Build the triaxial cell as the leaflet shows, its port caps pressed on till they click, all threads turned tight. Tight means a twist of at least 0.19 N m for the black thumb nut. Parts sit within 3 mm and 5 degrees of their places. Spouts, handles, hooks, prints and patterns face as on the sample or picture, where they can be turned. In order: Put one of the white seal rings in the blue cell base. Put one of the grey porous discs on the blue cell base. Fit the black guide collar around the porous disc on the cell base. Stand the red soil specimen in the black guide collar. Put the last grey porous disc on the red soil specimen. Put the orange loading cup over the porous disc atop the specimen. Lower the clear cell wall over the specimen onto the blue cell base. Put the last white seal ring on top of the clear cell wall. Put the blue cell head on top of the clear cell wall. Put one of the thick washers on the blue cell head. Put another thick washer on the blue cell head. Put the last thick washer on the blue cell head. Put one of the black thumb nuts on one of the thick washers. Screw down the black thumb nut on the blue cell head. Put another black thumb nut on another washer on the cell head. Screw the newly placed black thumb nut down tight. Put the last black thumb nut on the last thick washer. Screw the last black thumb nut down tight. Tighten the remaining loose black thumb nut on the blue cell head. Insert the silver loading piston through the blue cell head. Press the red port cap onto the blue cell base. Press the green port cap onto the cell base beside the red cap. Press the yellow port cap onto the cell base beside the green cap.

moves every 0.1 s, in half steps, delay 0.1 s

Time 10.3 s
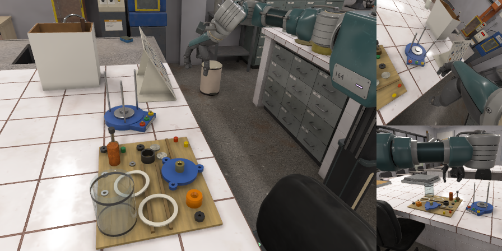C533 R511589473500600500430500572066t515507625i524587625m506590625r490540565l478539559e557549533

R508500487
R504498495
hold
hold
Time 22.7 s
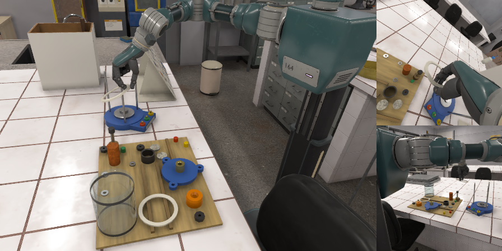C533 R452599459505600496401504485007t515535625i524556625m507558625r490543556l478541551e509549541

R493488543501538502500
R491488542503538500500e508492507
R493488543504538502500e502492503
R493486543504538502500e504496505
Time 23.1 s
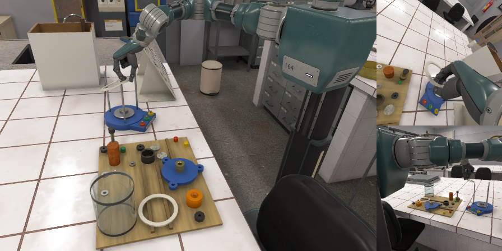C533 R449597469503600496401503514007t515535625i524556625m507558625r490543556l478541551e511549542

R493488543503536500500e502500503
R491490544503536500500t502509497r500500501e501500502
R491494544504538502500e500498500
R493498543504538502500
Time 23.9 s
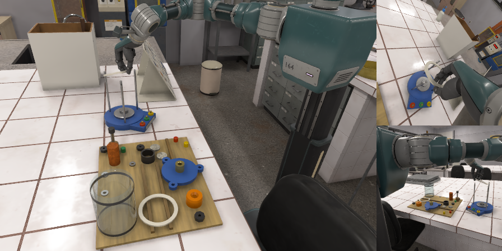C533 R444599489500600499424501565007t515535624i524556625m507558625r490543557l478541551e511548542

R499582516501512502500
R504586505501506502500
R504586499e492518489
R503588498t502510497m499495498r500500499e490516487
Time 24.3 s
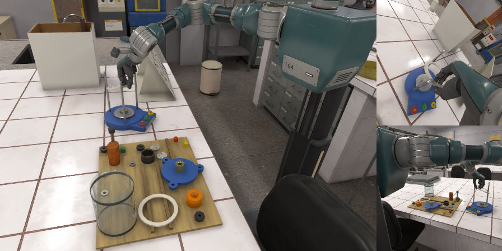C533 R444617492500600500430500572007t515535624i524556625m507558625r490543557l478541551e510553541

R503586500e489516486
R503582500t502511497i499494498e491524484
R503564500t502512497e493522488
R504542499
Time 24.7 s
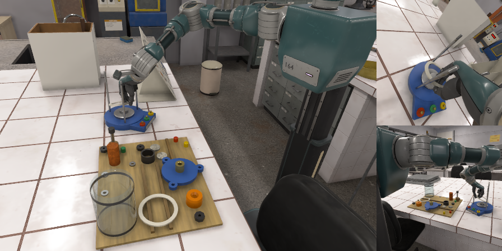C533 R444636492500600500430500572007t515535624i524556625m506558625r490543556l478541551e507557538

R503520498i498494498
R504506499t502512496m500494497
hold
hold
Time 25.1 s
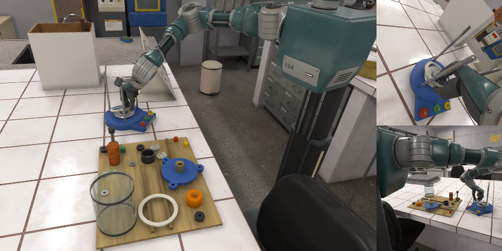C533 R444640492500600500430500572007t515535624i523557626m506558625r490543556l478541551e507559536

hold
R502498499
hold
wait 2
R503508500
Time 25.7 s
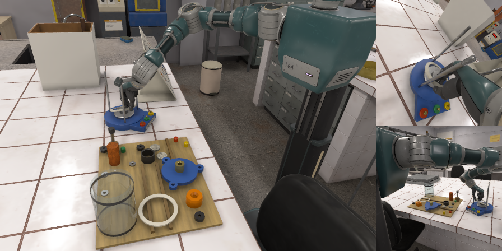C533 R443640492500600500430500572007t515536624i523557626m507558625r490543556l478541551e507559536

R501518502
R501522502
R503518498
R505516496
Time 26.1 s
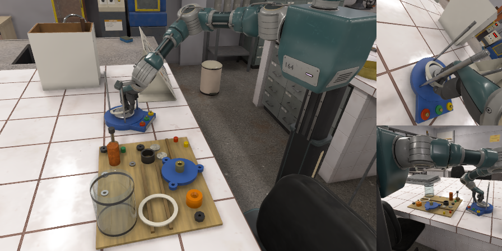C533 R443644492500600500430500572007t516535624i523557626m507558625r490543556l478541551e506560535

R505514496
R506514495t500511496m500495498
R506512495
R506506498
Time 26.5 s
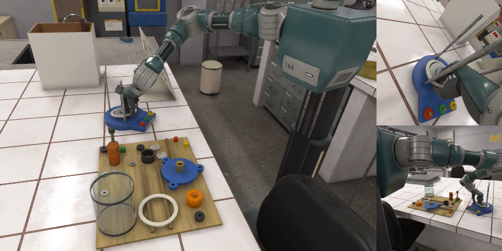C533 R444648491500600500430500572007t515535624i523557626m507557625r490543556l478541551e506562534

hold
hold
R502498499500500500500
hold
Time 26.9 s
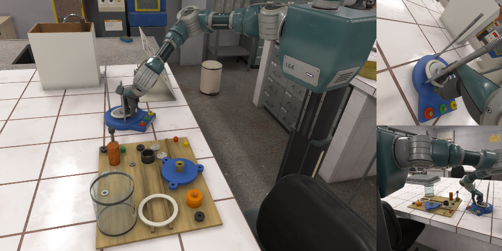C533 R444648491499600501430499572007t515535624i523557626m507557625r490543556l478541551e505562534

hold
hold
Rt500510497i499495498m499496498
Rt500504499i500498499m500498499
Rt500499500i500501500m500501500
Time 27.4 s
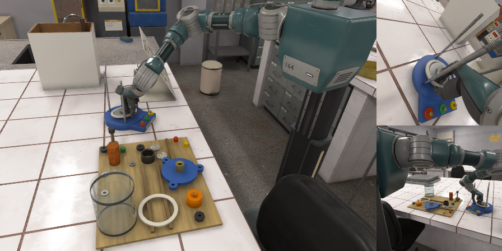C533 R444648491500600501431499572007t515535624i523557626m507557625r490543556l478541551e505562534

Rt500499500i500501500
Rt500498500i500502500m500502500
Rt500498500i500502500m500503500
R503500500t500497500i500503500m500505500
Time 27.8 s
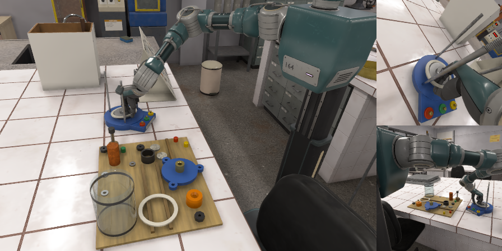C533 R444648491500600501430499572010t515533624i523559626m507558625r490543556l478541551e505562534

hold
Rt500499500m501506501
hold
Rm501506501
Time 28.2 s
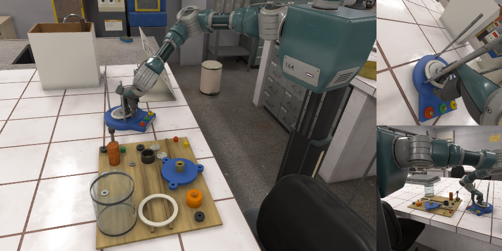C533 R444648491499600501430499572015t515530624i523561626m507560624r490543556l478541551e505562534

hold
Rm501506502
R500488500m501507502
R502472499499498498500
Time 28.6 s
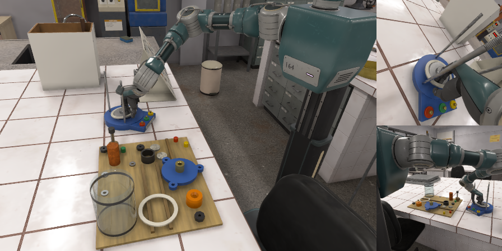C533 R444648491499600501430499572016t515530624i523562626m507561624r490543556l478541551e505562534

R503466500i500502500m500503501r500500501l500500501
R504468499m499498500r500497503l500499503
R503478498m499497500r500498506l501497504
Rr500499504l501498505
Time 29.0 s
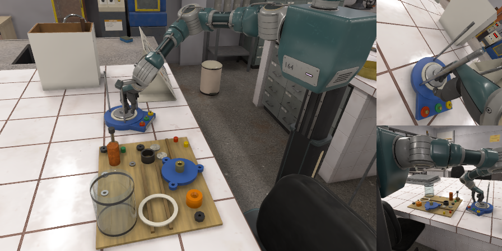C533 R444642491500600500430500571019t515530624i523563626m508566626r490542557l478541552e507560536

Rm499498500r500500503
Rr500500502
Rr500500502l500500502
R504498499r500500502
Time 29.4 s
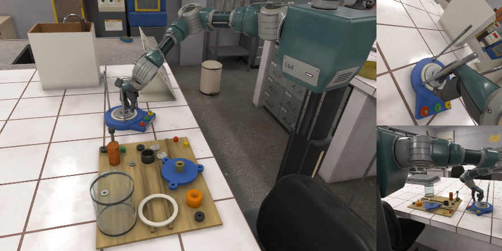C533 R444641491500600500430500571018t515530624i523563626m506563626r490541563l479539557e507560536

Rr500500502l500500502
Rr500500502
Rl501500502
R503482500r500499501
R503458500
R503428498
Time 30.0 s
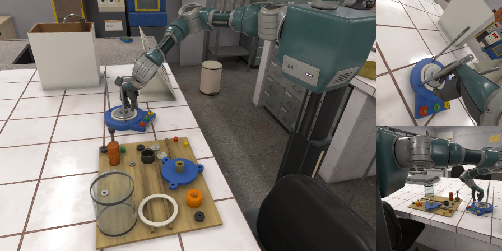C533 R444639491500600500430500571018t515530624i523563626m506563626r490540566l479539560e507559536

R503406498
R503394498
R506392498t500499500i500501500m500502500e509466516
R512400486500498500500t500493500i500507500m500507500e505474506
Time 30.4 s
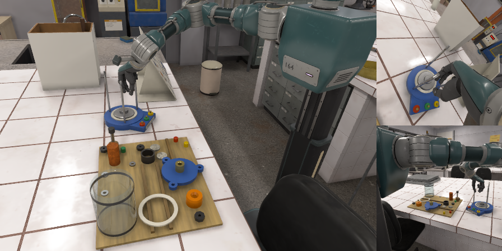C533 R444618491500600500430500571018t515530624i523564626m506563626r490540566l479539560e509554540

R521412472500496500500t500488500i500512500m500512500e498480501
R537444452500492500500t500487500i500513500m500513500
R549478433500488500500
R558508421500484500500
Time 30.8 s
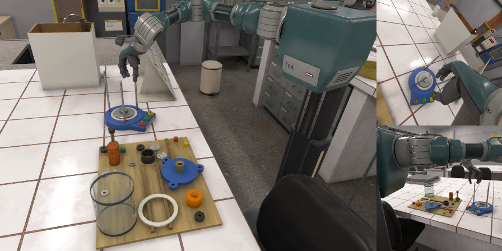C533 R450603483500600500427500568042t515518624i523576626m506576626r490540566l479539560e509550540

R562528416500484500500m500501500
R562536416500484500500
R560536417500484500500e469512449
R560542420500486500500e469514446
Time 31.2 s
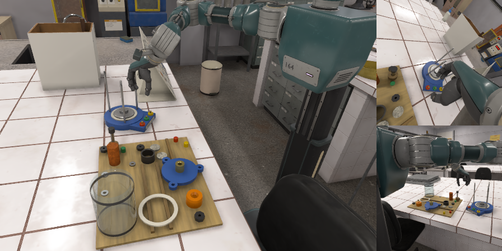C533 R462609465499600500419500559047t515516624i523578626m506578626r490540566l479539560e504552533

R556550425500486500500e472520446
R547564439500488500500
R535574453500490500500
R522582473
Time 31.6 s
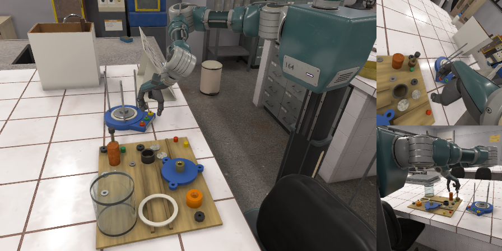C533 R473621450499600500414499550047t515516624i523578626m506578626r490540566l479539560e497557520

R513584488
R508584494499498498500e501534484
R503582498e502530489
R502562499e502524489
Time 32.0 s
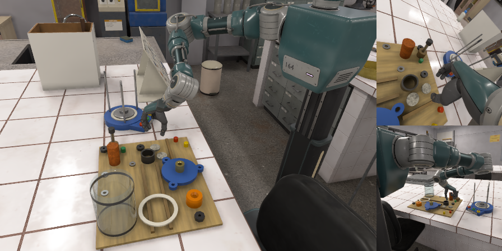C533 R475640447500600500413500549047t515516624i523578626m506578626r490540566l479539560e496565515

R503540500
R503518500
hold
hold
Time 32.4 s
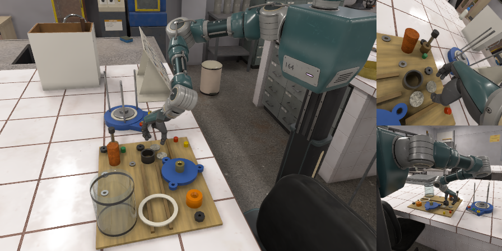C533 R475648448500600500413500549047t515516624i523578626m506578626r490540566l479539560e496569513

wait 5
R502498499
hold
hold
R503516498
R502534496501500502500
R500536497
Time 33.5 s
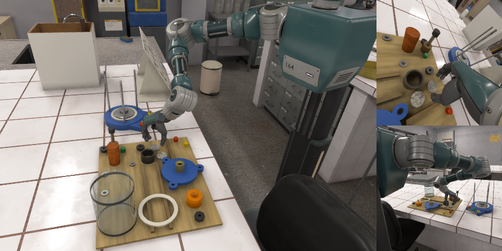C533 R475650447500600500413500549047t515516624i523578626m506578626r490540566l479539560e496570512

R500528497
R502516499
R503504500
hold
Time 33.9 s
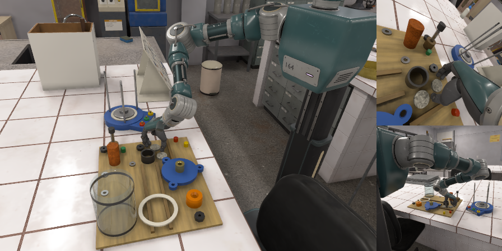C533 R475656447500600500413500549048t515516624i523578626m506578626r490540566l479539560e497573510

hold
hold
hold
R502500499
R502502499
hold
Rt501501500
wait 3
R503504500t501503500i500496500m500497500
Rt501505500i500494500m500494500
hold
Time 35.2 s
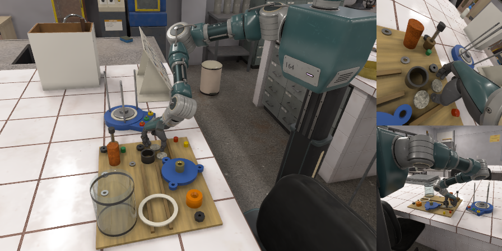C533 R475656447500600500413500549046t515515624i523577626m506577626r490540566l479539560e497573511

Ri500494500m500494500
Rt500505500i500494500m500494500
Ri500493500m500494500
Rt500505500i500493500m500494500
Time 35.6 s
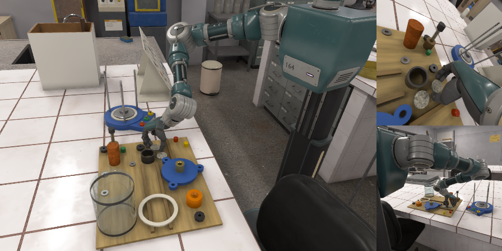C533 R475655447500600500413500549037t515518625i524571626m506569626r490540566l479539560e497573511

Rt500502500i500493500m500499500
Ri500492499
R504504499t500501499i500492499m500500499
Rt500505499i500496499m500497499
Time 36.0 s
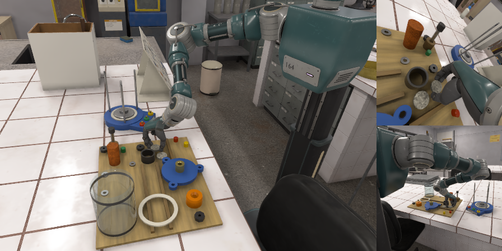C533 R474655447499600500413499549033t515518625i524565626m506568626r490540566l479539560e497573511

Rt501510499i499496499m500496499r500501499l500501498
Rm500496499r500500497l500500497
Rt501509499
Rr500500497l501500497
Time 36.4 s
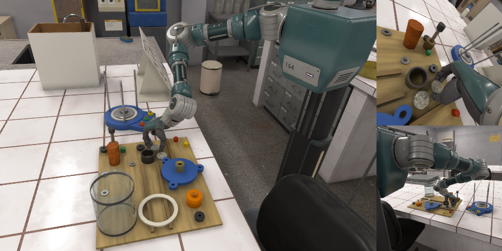C533 R474655447499600500413499549032t514519625i524564626m506567625r490540564l479539558e497573510

Rr500500497
hold
R504500499t502508499r500501498l500501498
R504484499
R503458500
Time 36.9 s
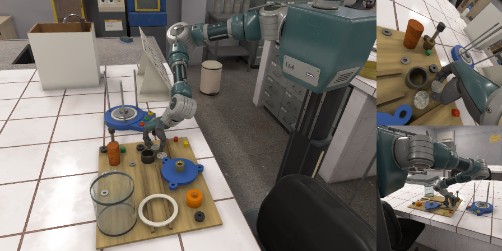C533 R475655447499600500413499549031t515519625i524565626m506567625r490540561l479540555e497573510

R503428500t500505499i500496499
R504406499t499502500i500497499m500498500e496456521
R501396502t499500501i500499500m500500501r500499506l500499506e496450521
R500416503t499502501i500496501m500497501
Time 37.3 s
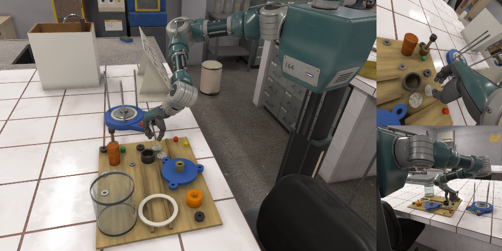C533 R475641447500600500413500549020t516526624i524560625m506563624r490541560l479540554e496567514

R501460502t500504501i500497501m500496501
Rt500506500i500495500m500495500l500500501
R502500499500502500500t500506500i500493500m500495500
Rt500506500m500494500
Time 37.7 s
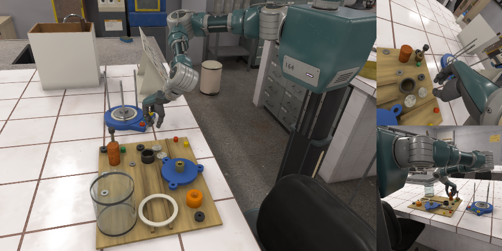C533 R474631448500600500413500549013t515530625i524556626m506559626r490540566l479539560e496562516

Rt500505500m500495500
Rt500504500i500499500m500496500
Rt499495501i501511502m500494496
Rt499478503i500527504m499487481
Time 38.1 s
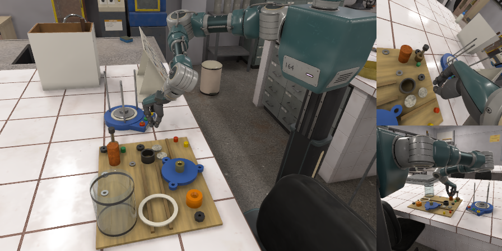C533 R474631448500600500413500549000t515536625i524550626m506553626r490540566l479539560e496562516

Rt500465501i496544500m499487462
Rt501463498i494540497m500496457
Rt501473496i495524496m501502472
Rt500483496i494517495
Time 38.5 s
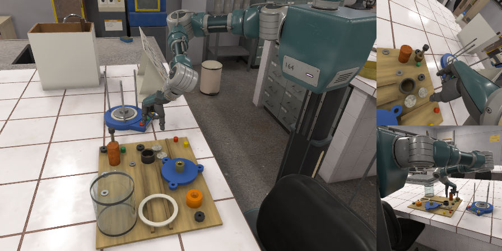C533 R474631448500600500413500549044t515505627i521589628m505538588r490540566l479539560e496562516

Rm501502496
Rt500496499m500502497
hold
hold
